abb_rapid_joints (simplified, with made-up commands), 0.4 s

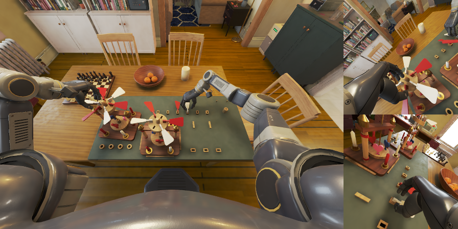R joints 18 68 -89 32 114 -76 -83, 553 -113 77, -19 -4 -98, -3 100 -4, 28, tips 15 25 124, 24 68 125, 6 69 125, -10 40 66, -21 39 60. L joints 82 58 -56 118 66 -95 6, 413 340 318, 1 0 -100, -99 17 -1, 36, tips 15 -21 125, 24 -72 126, 6 -72 125, -10 -40 66, -21 -39 60. Torso joints 616. Base. Head 0 58. Camera 102 1 713, 53 0 -85, 0 -100 0
T_ROB_R: MoveAbsJ [18.2,67.5,-88.6,32.1,114.2,-75.7,-82.8], v10, fine, tool0;
T_ROB_R: g_MoveTo 28.4;
T_ROB_R: Set_thumb [14.5,25.3,124.2];
T_ROB_R: Set_index [23.7,68.5,125.5];
T_ROB_R: Set_middle [6.0,68.8,125.4];
T_ROB_R: Set_ring [-9.7,40.4,66.1];
T_ROB_R: Set_little [-21.4,38.8,59.6];
T_ROB_L: MoveAbsJ [82.5,58.5,-55.7,117.6,66.2,-94.6,6.0], v10, fine, tool0;
T_ROB_L: g_MoveTo 36.0;
T_ROB_L: Set_thumb [15.0,-21.1,124.6];
T_ROB_L: Set_index [24.3,-72.2,125.5];
T_ROB_L: Set_middle [5.9,-72.0,125.4];
T_ROB_L: Set_ring [-9.6,-40.1,65.7];
T_ROB_L: Set_little [-21.0,-39.5,59.5];
Set_torso [616.4];
Set_base [0.0,0.0,0.0];
Set_head [0.0,58.0];

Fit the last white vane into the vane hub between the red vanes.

T_ROB_R: MoveAbsJ [15.3,65.4,-87.4,26.5,114.2,-75.4,-85.6], v60, fine, tool0;
T_ROB_R: g_MoveTo 12.2;
T_ROB_R: Set_thumb [14.6,32.9,124.8];
T_ROB_R: Set_index [23.7,59.7,125.5];
T_ROB_R: Set_middle [6.0,60.1,125.5];
T_ROB_R: Set_ring [-9.8,40.4,66.2];
T_ROB_R: Set_little [-20.6,39.4,59.8];
T_ROB_L: g_MoveTo 36.1;
T_ROB_L: Set_index [24.2,-72.2,125.5];
T_ROB_L: Set_middle [5.9,-72.1,125.4];
T_ROB_L: Set_little [-21.7,-39.5,59.1];
Set_base [0.0,-0.1,0.0];
